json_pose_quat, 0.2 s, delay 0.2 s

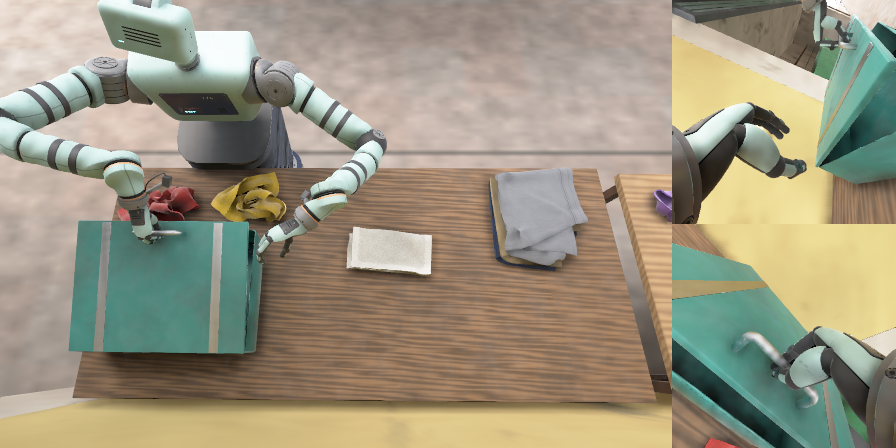R 508 -71 234, -1 0 -100, 100 0 -1, 0, tips 13 36 103, 18 41 105, 4 36 101. L 574 240 281, 56 -32 -77, -33 76 -56, 44, tips 13 -11 104, 17 -67 105, 4 -68 105. Base. Camera 791 403 1135, -33 -1 -94, -1 100 -1
{"right": {"position": [0.508, -0.071, 0.234], "rotation": [0.002, -0.706, -0.708, 0.003], "gripper": 0.000, "thumb": [0.013, 0.036, 0.103], "index": [0.018, 0.041, 0.105], "middle": [0.004, 0.036, 0.101]}, "left": {"position": [0.574, 0.240, 0.281], "rotation": [0.242, -0.244, 0.907, -0.242], "gripper": 0.044, "thumb": [0.013, -0.011, 0.104], "index": [0.017, -0.067, 0.105], "middle": [0.004, -0.068, 0.105]}, "base": [0.000, 0.000, 0.000]}

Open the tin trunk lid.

{"right": {"position": [0.520, -0.071, 0.263], "rotation": [0.001, -0.704, -0.710, 0.002], "thumb": [0.018, 0.062, 0.089], "index": [0.014, 0.016, 0.091], "middle": [0.005, 0.031, 0.098]}, "left": {"position": [0.574, 0.240, 0.282], "index": [0.017, -0.068, 0.105]}}
